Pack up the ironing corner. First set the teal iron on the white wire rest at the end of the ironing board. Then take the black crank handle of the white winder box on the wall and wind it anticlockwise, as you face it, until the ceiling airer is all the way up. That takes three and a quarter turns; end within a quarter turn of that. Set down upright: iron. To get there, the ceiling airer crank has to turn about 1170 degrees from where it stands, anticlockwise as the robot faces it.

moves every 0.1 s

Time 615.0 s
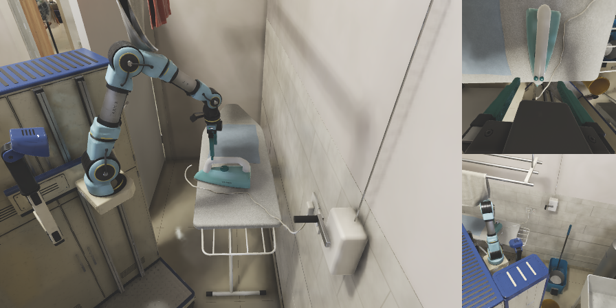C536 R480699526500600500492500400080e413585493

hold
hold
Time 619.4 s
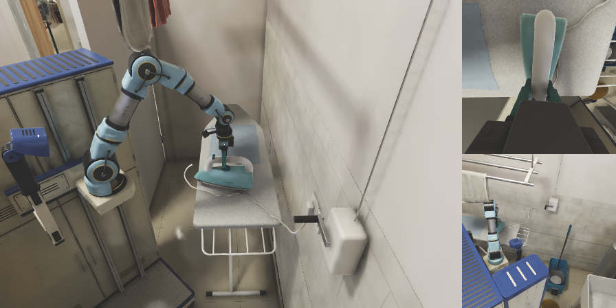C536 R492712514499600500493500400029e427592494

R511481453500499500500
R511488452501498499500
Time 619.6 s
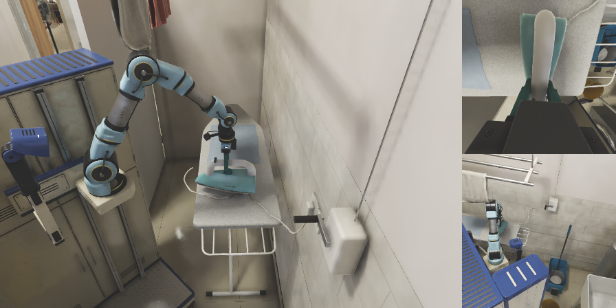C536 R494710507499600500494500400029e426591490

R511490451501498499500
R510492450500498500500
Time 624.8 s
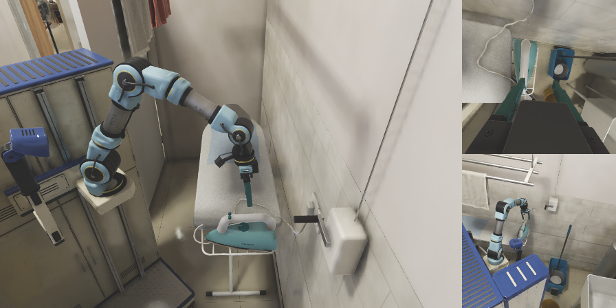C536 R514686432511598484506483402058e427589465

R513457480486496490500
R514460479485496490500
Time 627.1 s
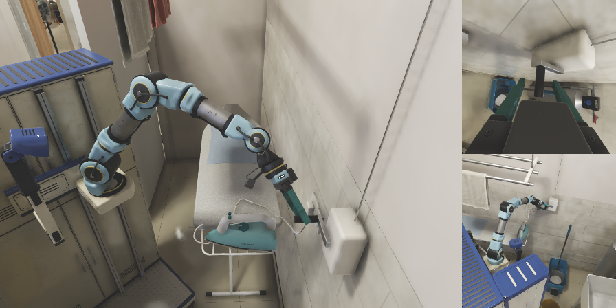C536 R550661384549565441503432427058e439597461

R512517483
R508512488
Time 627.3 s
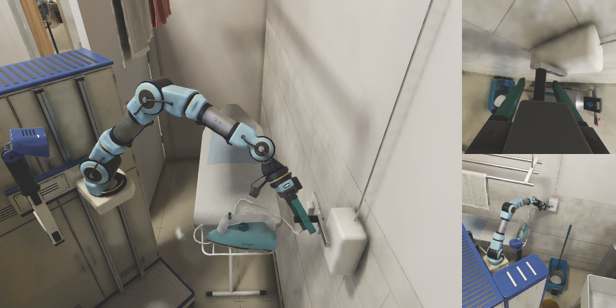C536 R552665381549565441503432427058e443601458

R504505494
hold
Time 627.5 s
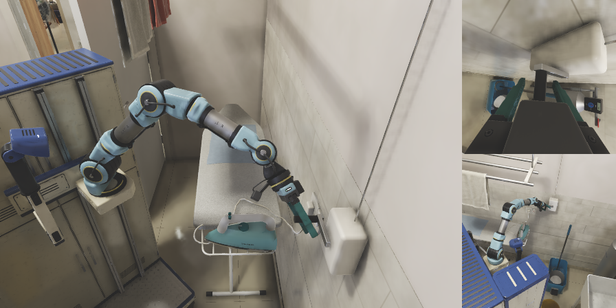C536 R553666379549565441502432427058e444603457

hold
R499499501500500500460
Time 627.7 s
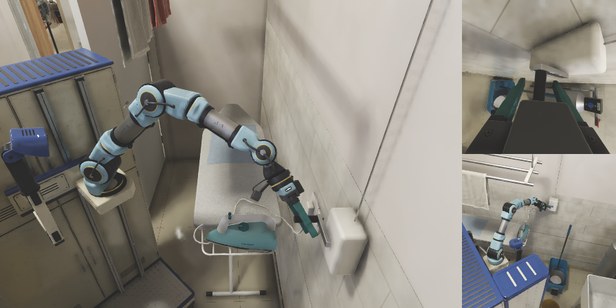C536 R553666379549565441502432427058e444603457

R500499500500500500460
R500499500500500500460
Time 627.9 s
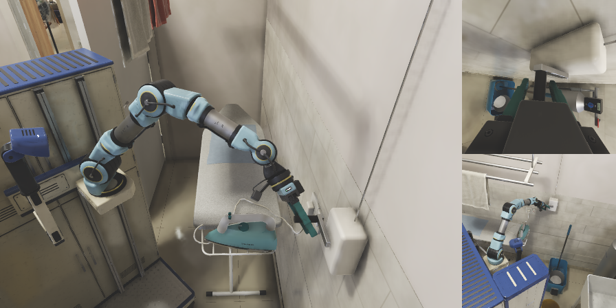C536 R553666380549565441502432427044e445603457

R499499500500500500460
R499499500500500500465
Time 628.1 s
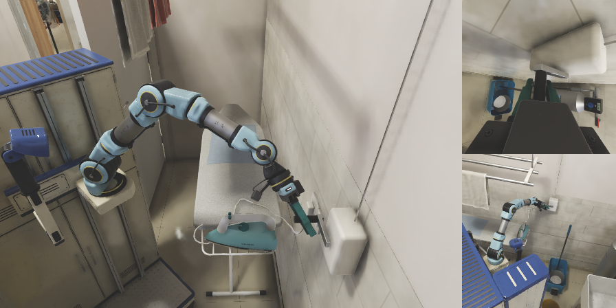C536 R553666379549565441503432427022e445603457

hold
hold
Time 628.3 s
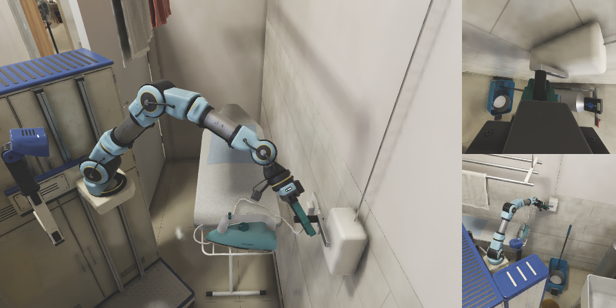C536 R553666379549565441503432427020e445603457

hold
hold
R499499501
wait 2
R499510501
R499523498
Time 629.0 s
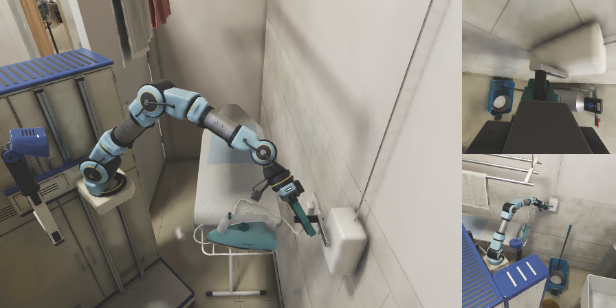C536 R553666379549564441502431427020e445603457

R499540487
R500547473
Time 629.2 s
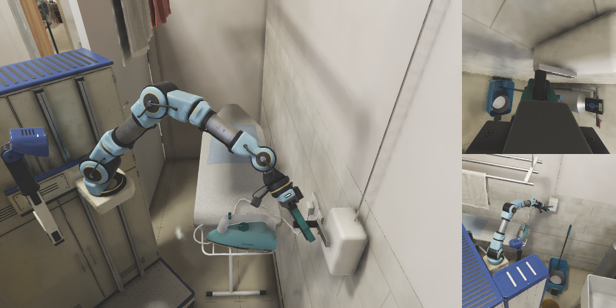C536 R553673378549564441502431427020e447605457

R500541458
R500530447
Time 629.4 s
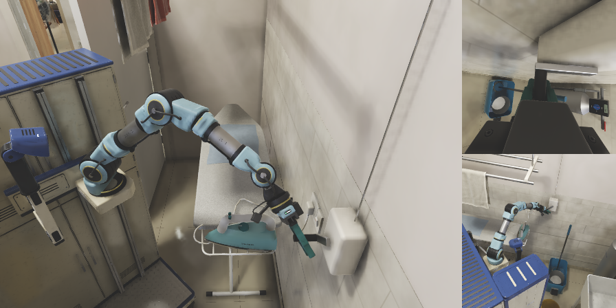C536 R554682371549564441502431427020e451610453

R501513439
R501496438
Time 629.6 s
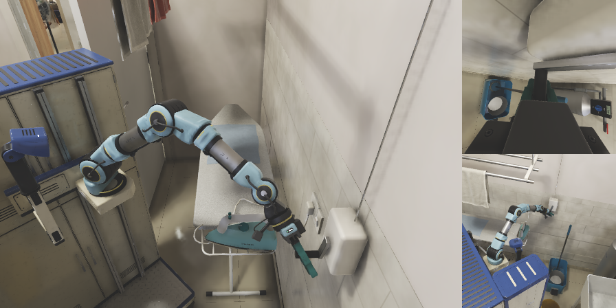C536 R554687359549564441502431428020e453615444

R502475445
R502459456
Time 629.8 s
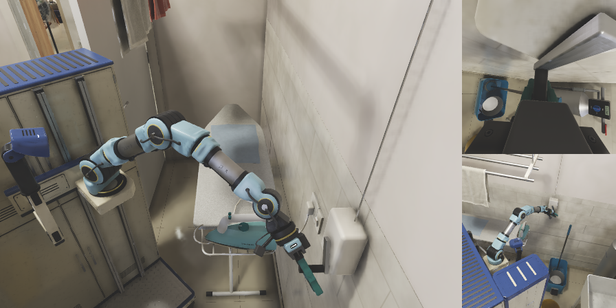C536 R554685347549564440502431428020e452619435

R502444474
R501436491
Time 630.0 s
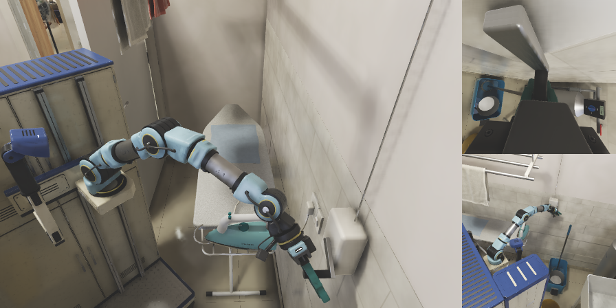C536 R554678342549564440502431428020e450620429

R501435510
R500439524
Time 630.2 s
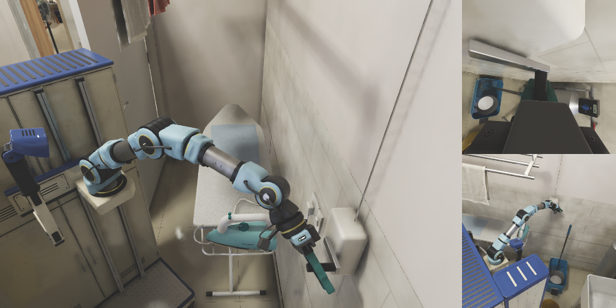C536 R554663341549564441502431428020e448618429

R500448538
R499457549
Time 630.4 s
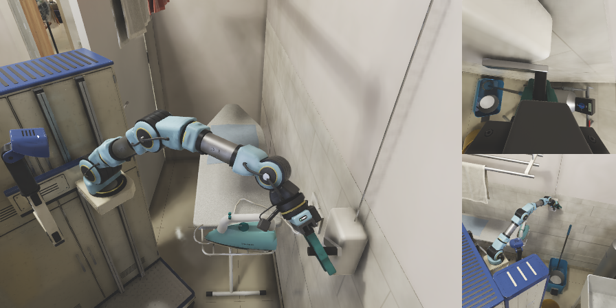C536 R554653347549564441502431427020e446614432

R499471558
R498485562
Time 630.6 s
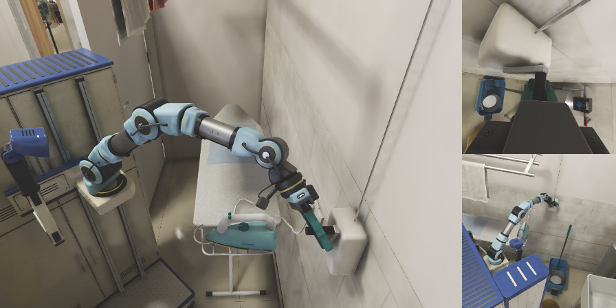C536 R554647358549564441502431427020e444607439

R498503560
R497518555
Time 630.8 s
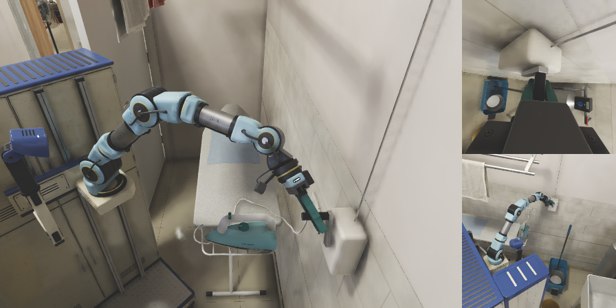C536 R554647367549564441502431428020e442602447

R497536543
R497549527
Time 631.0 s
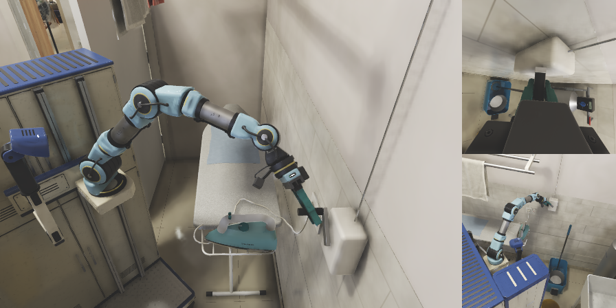C536 R554653378549563440502431428020e441600454

R497559508
R498561491
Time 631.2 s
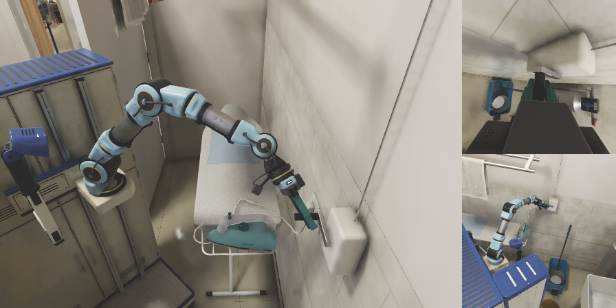C536 R554664381550563441502431428020e444602456

R498555474
R498548462
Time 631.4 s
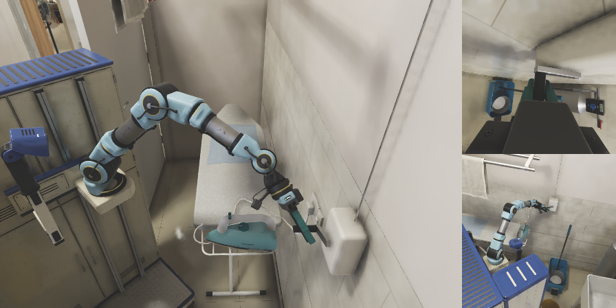C536 R554676377550564441502431428020e447606455

R499536450
R499524443
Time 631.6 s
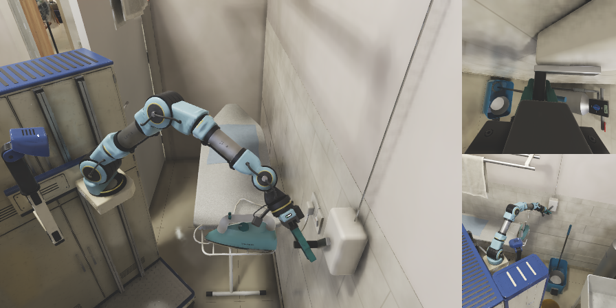C536 R554683368549564441502431428020e451611449

R500507440
R501492441
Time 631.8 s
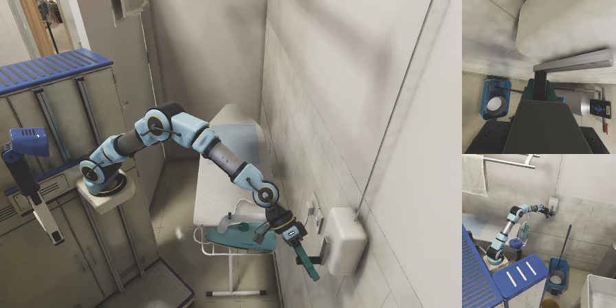C536 R554686356549564441502431427020e451615440

R501473449
R502458462
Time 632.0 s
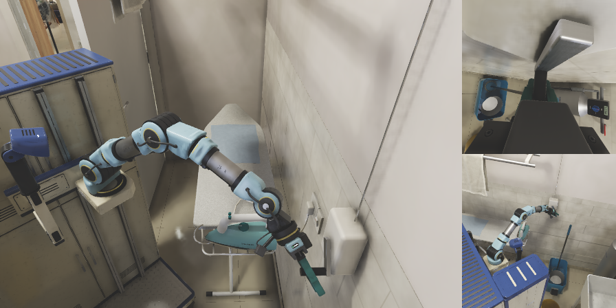C536 R554682346549564441502431428020e450619432

R502444480
R501436499
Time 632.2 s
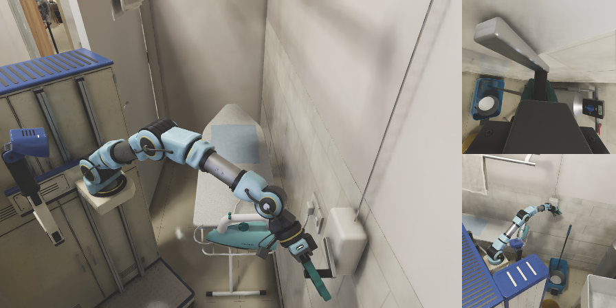C536 R554675341549564441502431428020e448620427

R500437516
R500442530
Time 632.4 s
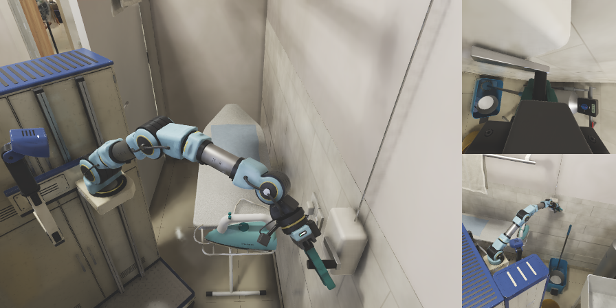C536 R554663341549564441502431428020e447617428

R499453543
R499463554
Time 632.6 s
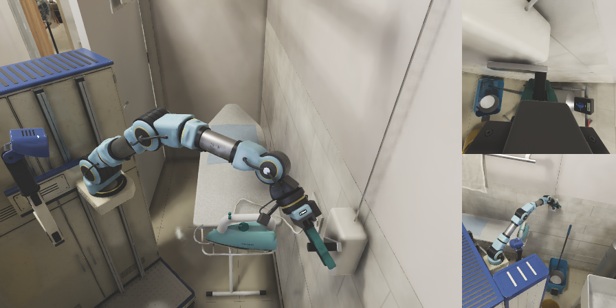C536 R554651349549564441502431427020e445612433

R498479560
R498494562
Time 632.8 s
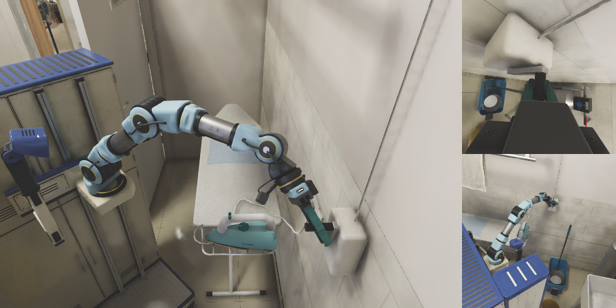C536 R554646361549564441502431428020e443606440

R498513558
R497529551
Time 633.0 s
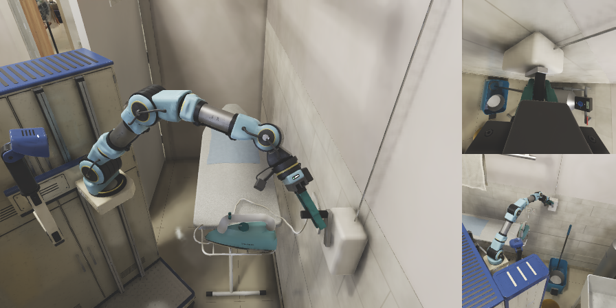C536 R554648372549564440502431428020e441602447

R497545535
R497556516
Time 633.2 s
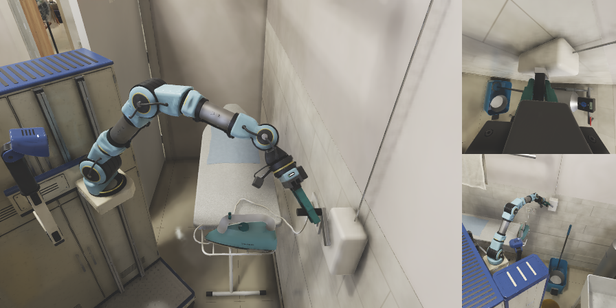C536 R554655380550563441502431428020e441600453

R497561496
R498559482
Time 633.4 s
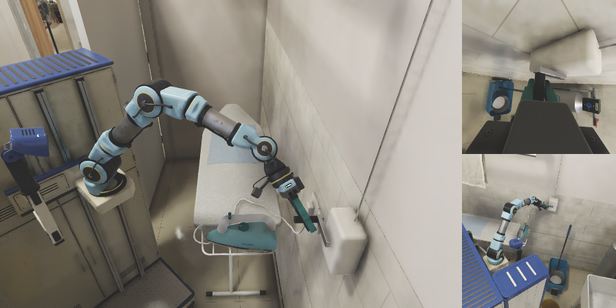C536 R554667381550563441502431428020e444602455

R498552467
R498543456
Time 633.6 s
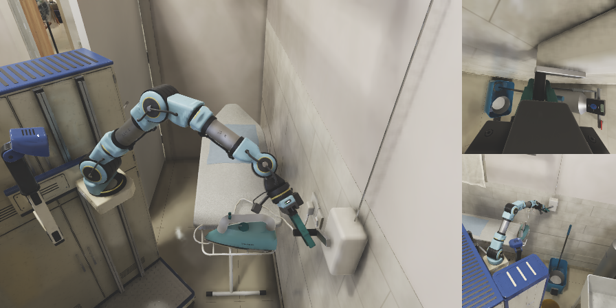C536 R554675377550563441502431428020e448607453

R499530446
R500517441
